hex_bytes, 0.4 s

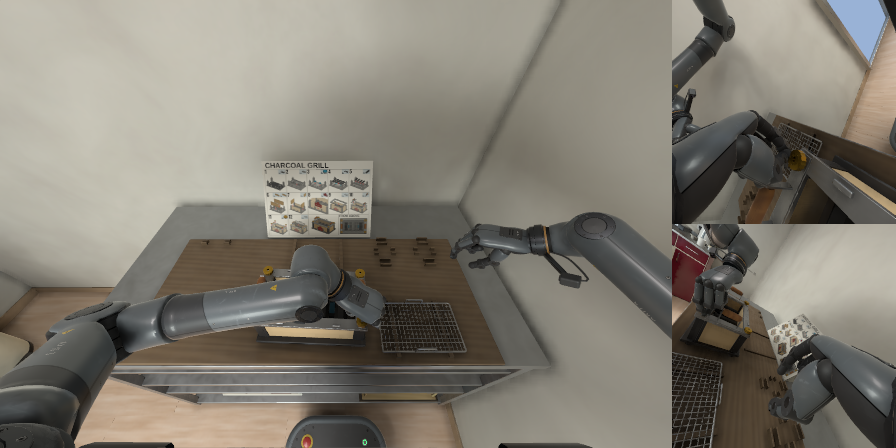R 326 466 341, -27 95 15, -82 -31 49, 21, tips 17 21 124, 26 72 125, 6 44 74, -13 40 66. L 73 543 227, 19 95 25, -90 6 44, 0, tips 17 -53 115, 24 -55 122, 6 -45 63, -14 -43 56. Base. Head 0 45. Camera 694, 0 71 71, 100 0 0

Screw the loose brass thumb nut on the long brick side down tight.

801806806800800800CAC8008008008008008008008008008008008007DE7C68038127F07EFFFF7FE7E88017FF8267F6800800800800800800800800800800800
